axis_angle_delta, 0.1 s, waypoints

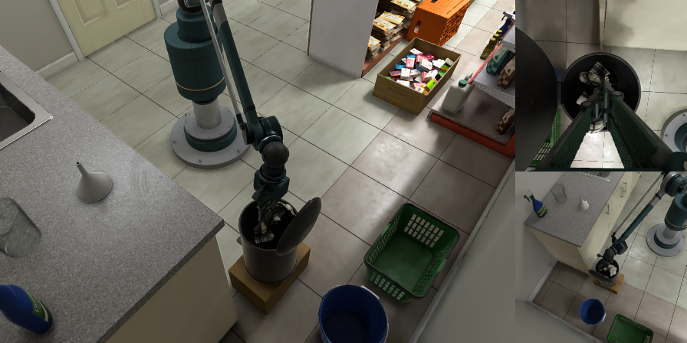R 293 -1022 640, -12 -13 -98, -73 68 0, 5. Camera 249 -1735 1837, 2 61 -79, 100 -7 -3

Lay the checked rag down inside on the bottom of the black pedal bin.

position: 0.1 0.0 -2.9; rotation: 0.07 0.06 -1.00 0.3; gripper: 0.0
